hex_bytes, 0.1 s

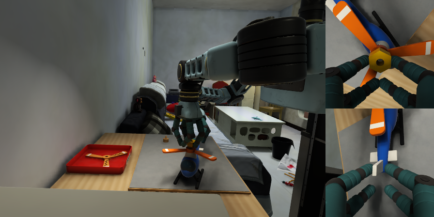R 150 261 771, 6 79 -62, -91 30 29, 13, tips 19 -15 131, 19 15 131, -19 15 131, -19 -15 131. L 83 217 608, 0 100 -1, 53 -1 -85, 26, tips 18 21 131, 19 -21 131, -19 -6 126, -19 6 126. Base. Camera 1114, 1 18 98, 100 -3 0

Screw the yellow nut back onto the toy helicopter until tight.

800800800800800800E1C8008008008008008008008008008008008007FC7FF7FB8097F881DE748008408137FA79A82D8007DF80D80081D80F800800800
